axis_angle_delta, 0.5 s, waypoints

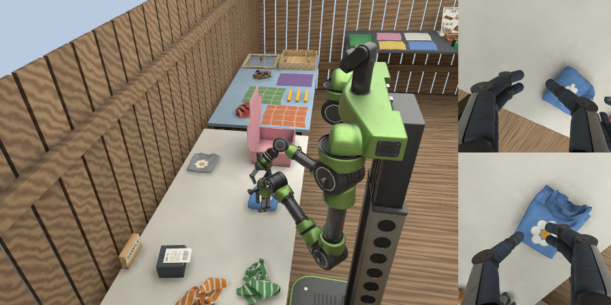R 430 -254 128, 21 0 -98, -79 -59 -17, 34, tips 0 -26 146, 12 25 147, -12 25 147. L 393 -64 137, 21 -5 -98, 52 -84 16, 34, tips 0 26 146, 12 -25 147, -12 -25 147. Base. Camera 152 1161 1299, 24 -79 -56, -97 -24 -7

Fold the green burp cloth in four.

right position: 0.9 7.1 1.0; rotation: -0.11 0.45 0.89 4.2; gripper: 3.7; thumb: 0.0 -0.2 0.0; index: 0.0 0.1 0.0; middle: 0.0 0.1 0.0
left position: -0.3 10.6 0.6; rotation: -0.06 0.27 0.96 12.1; gripper: 3.7; thumb: 0.0 0.1 0.0; index: 0.0 -0.1 0.0; middle: 0.0 -0.2 0.0
base: 0.0 0.0 0.0
